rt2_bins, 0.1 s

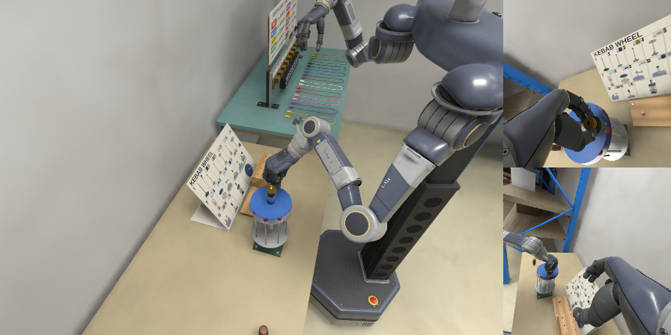R 332 -292 1371, 0 42 -91, 79 55 26, 56, tips 15 11 124, 24 82 125, 7 82 126, -10 40 66, -21 39 60. L 450 62 1053, 0 0 -100, -97 -22 0, 16, tips 16 -32 124, 23 -64 125, 6 -63 125, -10 -40 64, -21 -40 57. Base. Camera 474 711 1753, 7 -71 -71, -100 -6 -4

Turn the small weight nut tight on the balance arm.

0 128 128 128 128 128 128 106 128 128 128 128 128 128 128 128 128 128 128 128 128 128 128 128 128 128 128 128 86 252 128 127 128 128 129 127 128 128 127 128 128 127 127 128 128 128 128 128
